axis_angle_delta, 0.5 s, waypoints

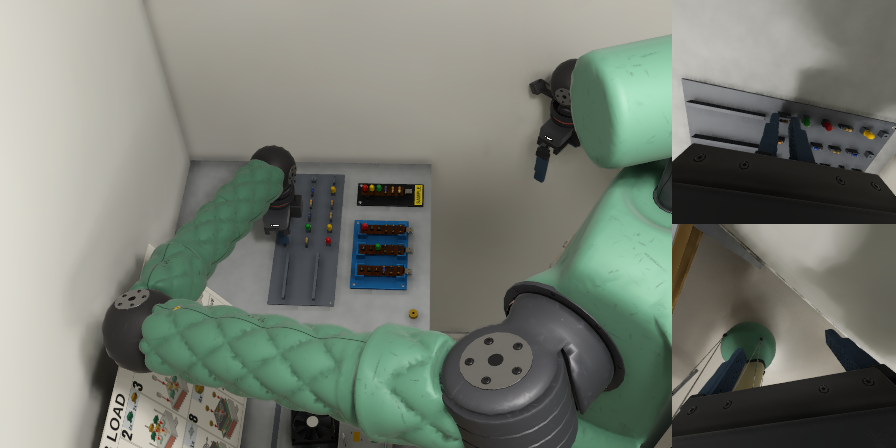R 425 -465 978, 1 1 -100, 1 -100 -1, 110. L 762 -12 889, 0 0 -100, 62 -78 0, 15. Base. Camera -105 630 2359, 44 -40 -80, -73 -68 -6

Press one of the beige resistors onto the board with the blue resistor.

right position: 0.0 0.0 0.0
left position: -5.7 -2.6 3.0; rotation: 0.26 0.65 -0.71 0.6; gripper: 0.9
base: 0.0 0.0 0.0
